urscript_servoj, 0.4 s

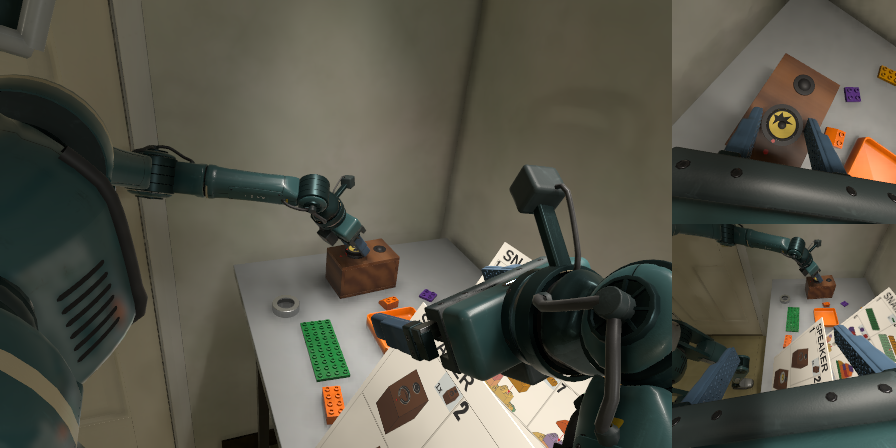R joints 52 45 -25 110 -68 84 -46, 418 -121 411, -1 85 -52, 98 12 17, 110. L joints 37 55 -45 82 -145 57 50, 585 456 110, 58 24 -78, 39 -92 0, 49. Torso joints 436. Base. Camera 198 -415 672, 32 82 -47, 94 -33 6
servoj([0.9157, 0.7893, -0.4353, 1.9167, -1.1791, 1.4723, -0.7954]) # right
rq_move(0) # right
servoj([0.6484, 0.9641, -0.7830, 1.4386, -2.5358, 0.9871, 0.8660]) # left
rq_move(141) # left
set_torso([0.436])
set_base([0.000, 0.000, 0.0000])

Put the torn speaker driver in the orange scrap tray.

servoj([0.9150, 0.7901, -0.4346, 1.9175, -1.1786, 1.4722, -0.7955]) # right
servoj([0.6541, 0.9720, -0.7796, 1.4517, -2.5289, 1.0003, 0.8643]) # left
rq_move(173) # left
